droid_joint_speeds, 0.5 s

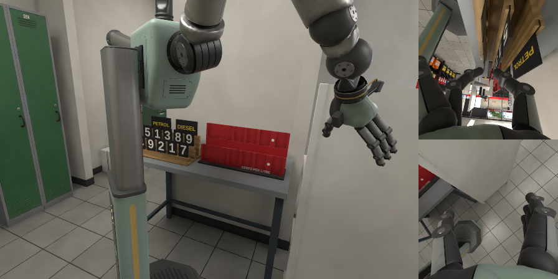R joints 16 141 -68 126 7 16 -158, 353 -562 383, 58 8 -81, 0 -100 -10, 126, tips 0 -75 145, 23 74 147, 0 74 147, -23 74 147. L joints 43 120 -104 77 -34 69 -81, 94 685 277, 31 -50 -80, 81 58 -4, 17, tips 0 18 144, 23 -103 129, 0 -17 147, -23 -103 129. Torso joints 891. Base. Camera -238 -831 529, 49 82 -28, 86 -50 4

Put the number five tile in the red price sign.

[0.00, 0.00, 0.00, 0.01, 0.00, 0.00, 0.00, 0.00, 0.000, 0.000, 0.000, 0.000, 0.000, 0.000, 0.000, 0.000, 0.000, 0.000, 0.000, 0.000, -0.07, -0.34, 0.11, -0.04, 0.01, -0.42, 0.17, 0.86, 0.000, 0.000, 0.000, 0.000, 0.000, 0.000, 0.000, 0.000, 0.000, 0.000, 0.000, 0.000, 0.000, 0.000, 0.000, 0.000]
